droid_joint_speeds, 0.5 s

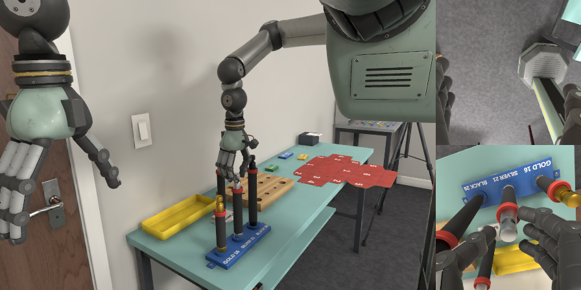R joints 94 29 -115 117 -68 -7 107, 423 -123 205, 0 -1 -100, 37 93 -1, 31, tips 0 -24 144, 23 19 145, 0 25 147, -23 19 146. L joints 147 73 -144 121 -83 12 -138, 407 421 368, 0 0 -100, 0 -100 0, 126, tips 0 76 145, 23 -74 147, 0 -74 147, -23 -74 147. Torso joints 938. Base. Camera 60 624 524, 48 -84 -26, -87 -48 -4

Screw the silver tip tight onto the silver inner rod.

[0.16, -0.08, -0.21, 0.01, 0.19, 0.08, -2.10, 0.77, 0.000, 0.001, 0.002, 0.000, 0.002, 0.001, 0.000, -0.003, 0.000, 0.000, 0.002, 0.001, 0.00, 0.00, 0.00, 0.00, 0.00, 0.00, 0.00, 0.00, 0.000, 0.000, 0.000, 0.000, 0.000, 0.000, 0.000, 0.000, 0.000, 0.000, 0.000, 0.000, 0.000, 0.000, 0.000, 0.000]
